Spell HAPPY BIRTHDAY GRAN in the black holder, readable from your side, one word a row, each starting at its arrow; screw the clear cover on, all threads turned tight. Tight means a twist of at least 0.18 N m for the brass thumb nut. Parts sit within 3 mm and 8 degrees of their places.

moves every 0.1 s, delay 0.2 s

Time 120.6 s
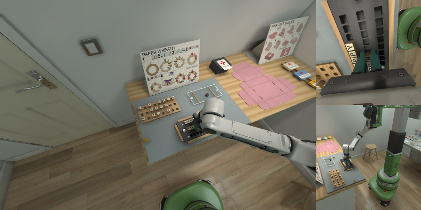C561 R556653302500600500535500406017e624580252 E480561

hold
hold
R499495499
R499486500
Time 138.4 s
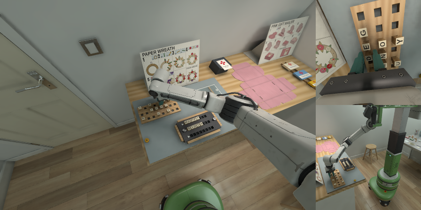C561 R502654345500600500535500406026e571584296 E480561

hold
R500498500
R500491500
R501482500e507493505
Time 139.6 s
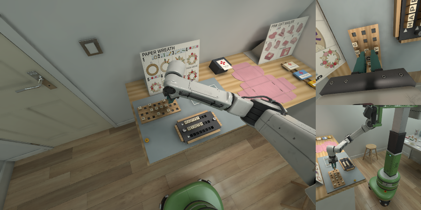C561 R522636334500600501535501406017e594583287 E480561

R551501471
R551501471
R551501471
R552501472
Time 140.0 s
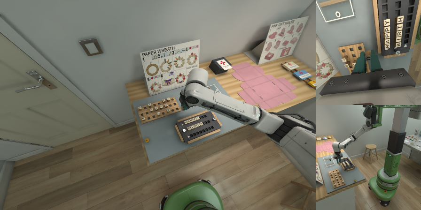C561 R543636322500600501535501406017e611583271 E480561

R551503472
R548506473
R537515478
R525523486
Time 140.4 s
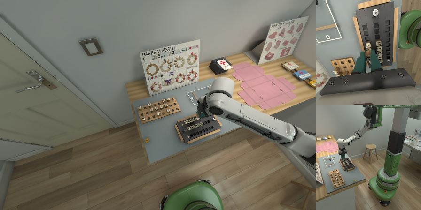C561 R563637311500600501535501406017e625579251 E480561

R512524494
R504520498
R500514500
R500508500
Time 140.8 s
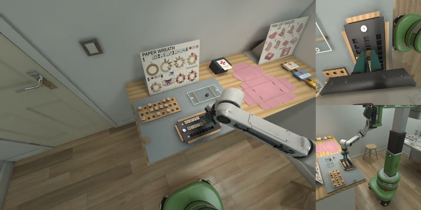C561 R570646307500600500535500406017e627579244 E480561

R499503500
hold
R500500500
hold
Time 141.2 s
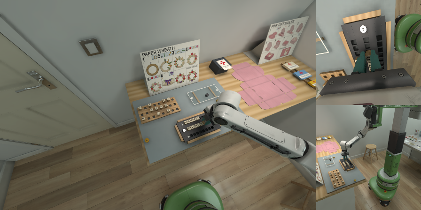C561 R570648307500600500535500406017e627580244 E480561

hold
R500501500
R500504500
R500508499
R500510499
R500509500
R500507500
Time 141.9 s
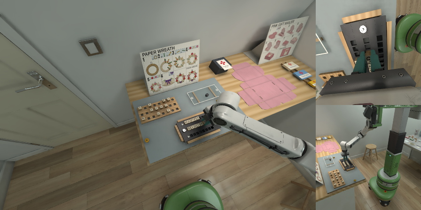C561 R570651307500600500535500406017e626581244 E480561

hold
hold
R500500500
hold
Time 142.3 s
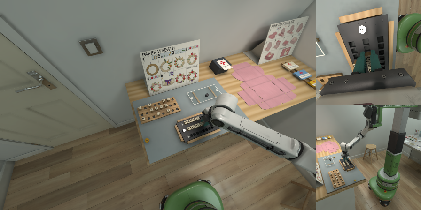C561 R570653307500600500535500406017e626581244 E480561

hold
R500500500500500500511
hold
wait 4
R500496500
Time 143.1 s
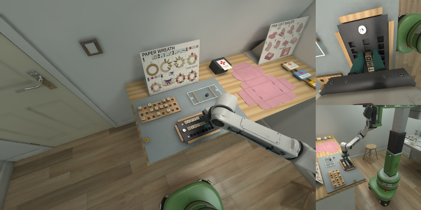C561 R570653307500600500535500406028e626581244 E480561

R500488500
R493481503
R479476508
R465479513e484510527
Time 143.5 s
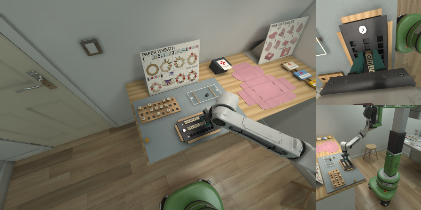C561 R569649308500600500535500406028e626580245 E480561

R455487516
R451495518
R449499519
R449500519
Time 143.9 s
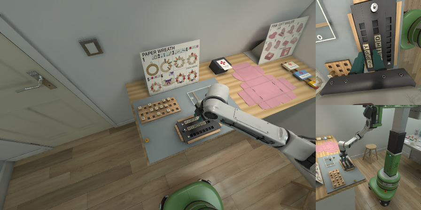C561 R552643314500600500535500406028e617585258 E480561

R449500519
R449500519
R449500519
R449500519
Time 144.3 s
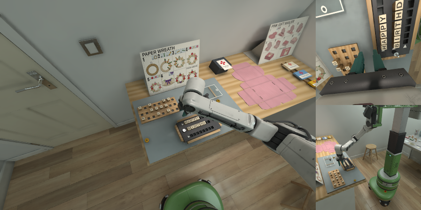C561 R531643322500600500535500406028e601589274 E480561

R450500519
R450499520
R450499520
R450501520
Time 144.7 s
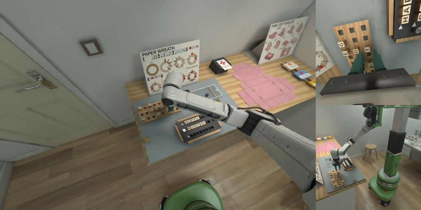C561 R510643329500600499535499406028e583589287 E480561

R451504519
R459509516
R470516513
R483521508
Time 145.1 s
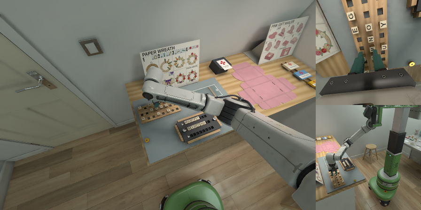C561 R490645337501600499535499406028e565585296 E480561

R493520504
R500515501
R501508501
R501504501
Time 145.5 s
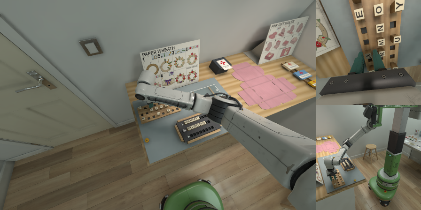C561 R486653339500600500535500406028e559586296 E480561

hold
hold
hold
R500499500500500500482
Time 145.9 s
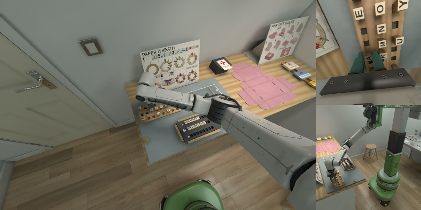C561 R486654339500600500535500406028e559586296 E480561

hold
hold
hold
hold
hold
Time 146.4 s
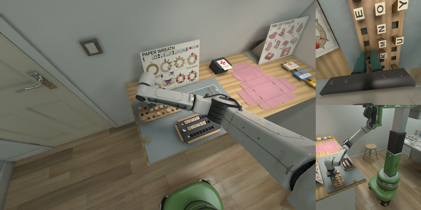C561 R486654339500600500535500406017e559586296 E480561

R500496500e502497503
R500489500e504495504
R502476499e508493505
R506462498e512491506
R517460494e521494502
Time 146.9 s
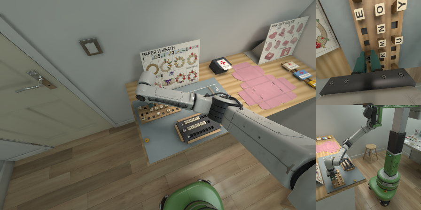C561 R486651339500600500535500406017e561584297 E480561

R532469489e534500494
R545482484
R551492483
R553498482
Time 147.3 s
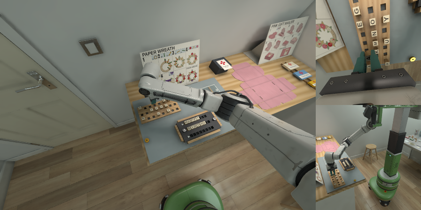C561 R495637336500600501535501406017e574584295 E480561

R553501481e545506472
R553501482e550493478
R553501482e550489477
R554501482e546492471
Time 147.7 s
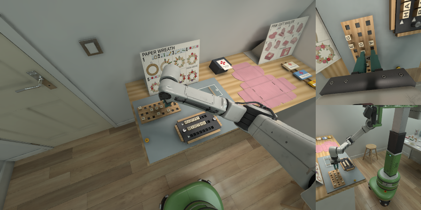C561 R517636328500600501535501406017e593586284 E480561

R553500481
R552500481
R553500482
R553500482
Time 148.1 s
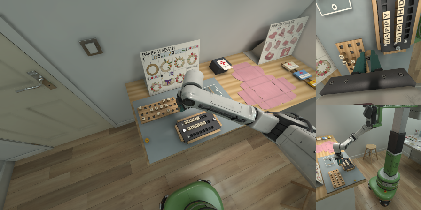C561 R538636321500600501535501406017e611583271 E480561

R553500482
R551502482
R549506483
R540513487
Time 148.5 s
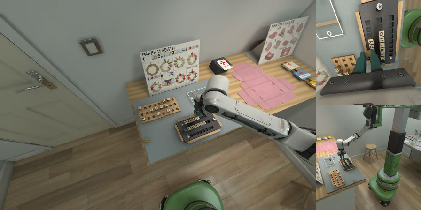C561 R560636314500600500535500406017e625578254 E480561

R526521492e503505474
R512524496e495512484
R503521498
R501514499
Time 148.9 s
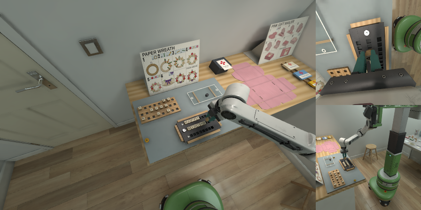C561 R574643309500600500535500406017e628578243 E480561

R500509500
hold
hold
R500500500
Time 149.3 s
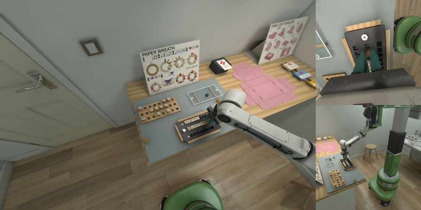C561 R575648309500600500535500406017e627580242 E480561

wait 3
R499500500
R499501500
R500502500
R500506500
R500510500
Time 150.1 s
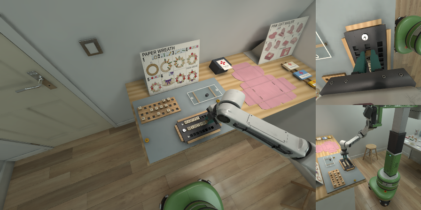C561 R575649309500600500535500406017e627580242 E480561

R500510500
R500508500
hold
hold
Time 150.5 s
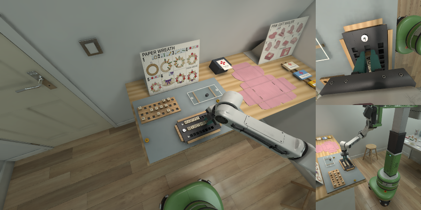C561 R575652309500600500535500406017e626581242 E480561

hold
R500500500500500500511
hold
hold
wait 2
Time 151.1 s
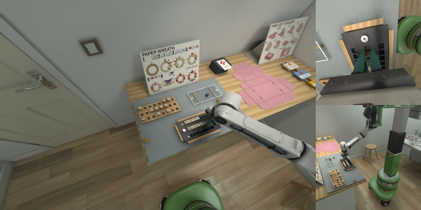C561 R575653309500600500535500406019e626581242 E480561

hold
R500496500
R500488500
R492480503
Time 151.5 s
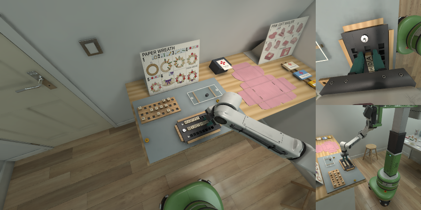C561 R574653309500600500535500406028e626581242 E480561

R477475508
R462479513
R452488516
R448496518
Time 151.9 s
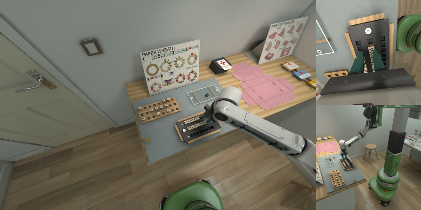C561 R566644312500600500535500406028e624581249 E480561

R446500518e464518537
R446500518
R446500518
R447501519
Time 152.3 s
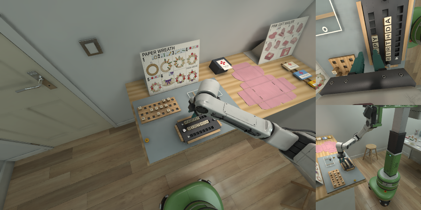C561 R544643319500600500535500406028e610588265 E480561

R448502518
R453507516
R462515513
R476521509
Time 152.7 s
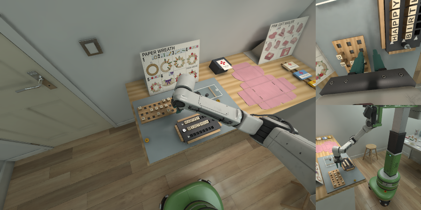C561 R523644327501600499535499406028e593590279 E480561

R489521504
R498517502
R501511500
R501505500
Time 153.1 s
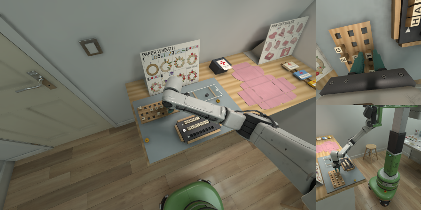C561 R517653329500600500535500406028e587592281 E480561

hold
hold
R500500500500500500482
hold
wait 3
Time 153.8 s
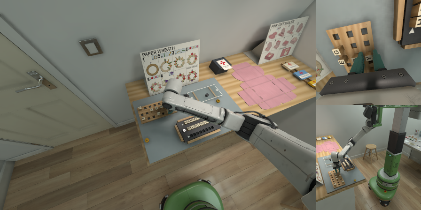C561 R517654329500600500535500406028e587592281 E480561

hold
R500498500
R500491500
R501482499
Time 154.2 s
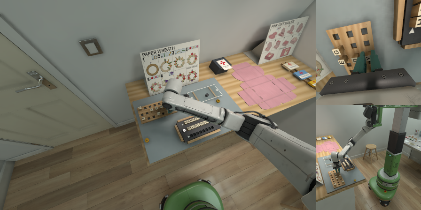C561 R517654329500600500535500406017e587592281 E480561

R505468498
R512458497
R528463493e528488495
R543476487e544480489
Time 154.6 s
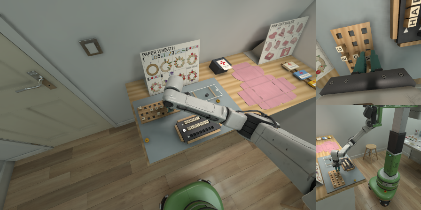C561 R518644329500600500535500406017e590590281 E480561

R553489484e550481479
R556497483e546487470
R556501483e541491463
R556500484
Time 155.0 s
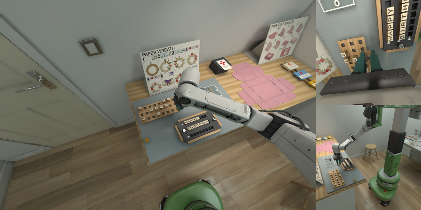C561 R536636323500600501535501406017e609584273 E480561

R556500484
R555500484
R554502484
R551506484
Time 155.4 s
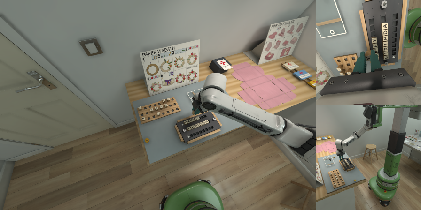C561 R559636317500600500535500406017e624578257 E480561

R540515488e512497466
R526523492e501508475
R512525496e496511486
R504520499
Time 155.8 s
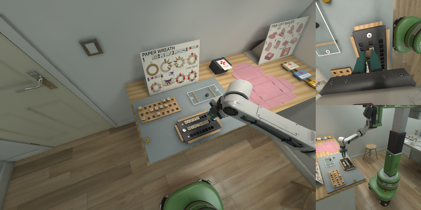C561 R577640311500600500535500406017e629577243 E480561

R501513500
R500507500
R500503500
hold
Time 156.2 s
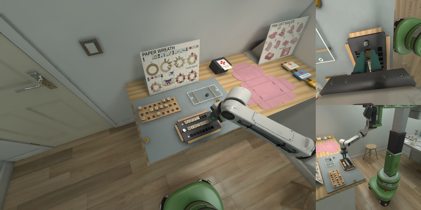C561 R580647311500600500535500406017e628579241 E480561

hold
hold
R500501500
R500504500
R500508500
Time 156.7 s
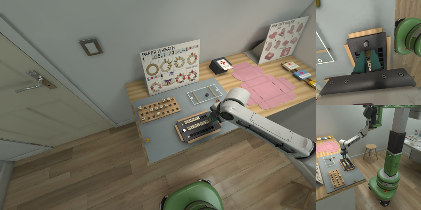C561 R579648311500600500535500406017e628579241 E480561

R500510500
R500509500
R500507500
hold
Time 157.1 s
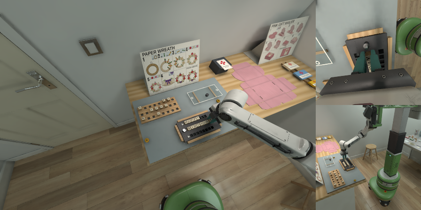C561 R580652311500600500535500406017e627580241 E480561

R500501500
hold
hold
R500500500500500500511
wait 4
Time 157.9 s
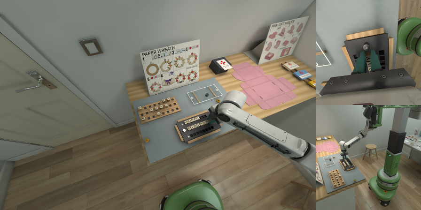C561 R580653311500600500535500406017e627580241 E480561

hold
R500495500
R500487500
R492480505
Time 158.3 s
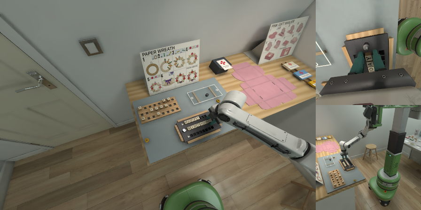C561 R580653311500600500535500406028e627580241 E480561

R478476513
R465480522
R457488528
R453496531
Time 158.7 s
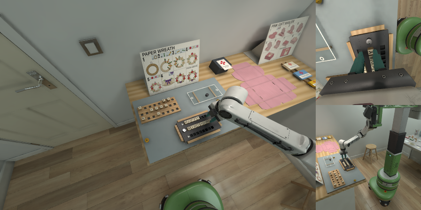C561 R574645315500600500535500406028e625580249 E480561

R451499531
R451500531
R452500531
R452500531
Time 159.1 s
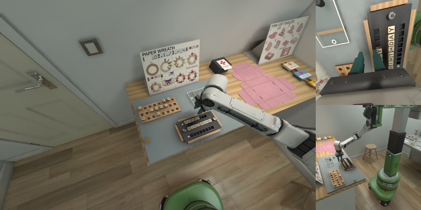C561 R554643327500600500535500406028e612583269 E480561

R453499531
R453500531
R453502531
R458508527
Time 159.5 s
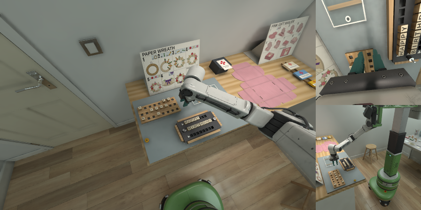C561 R535643340500600499535499406028e596583285 E480561

R468516522
R481521514
R492521507
R499516502
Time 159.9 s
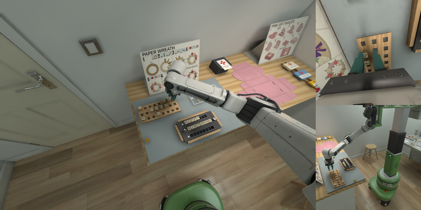C561 R519647350500600499535499406028e582582294 E480561

R501510500
R501505500
R501502500
hold
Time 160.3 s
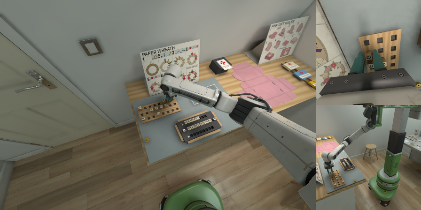C561 R518653350500600500535500406028e580583293 E480561

hold
hold
R500500500500500500482
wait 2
R500499500
hold
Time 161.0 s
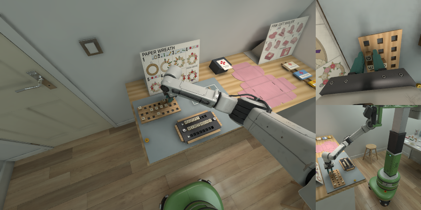C561 R518654351500600500535500406028e580584293 E480561

hold
hold
hold
R500496500
R500489500
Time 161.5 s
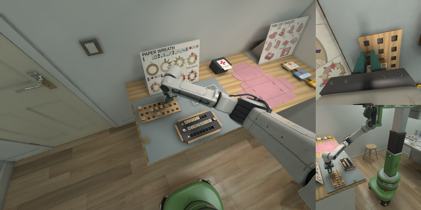C561 R518654351500600500535500406017e580583293 E480561

R501477498
R503463495e513489504
R508460486e520491498
R515468472e527499487
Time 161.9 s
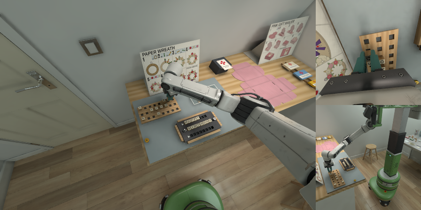C561 R518645350500600500535500406017e583581294 E480561

R520481459e531509475
R524492453e532513467
R525498451e530514463
R524500450e534504467
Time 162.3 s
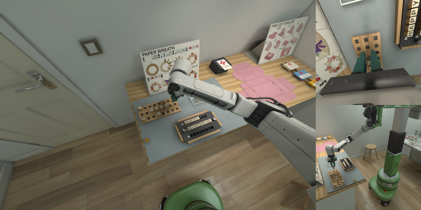C561 R526636335500600501535501406017e595583285 E480561

R524500450e537494471
R526501451e536494469
R525501451
R525501450
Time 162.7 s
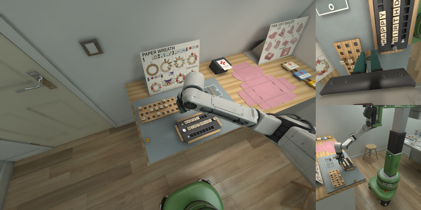C561 R536636315500600501535501406017e610584272 E480561

R525502451
R524506453
R519514462
R512522476
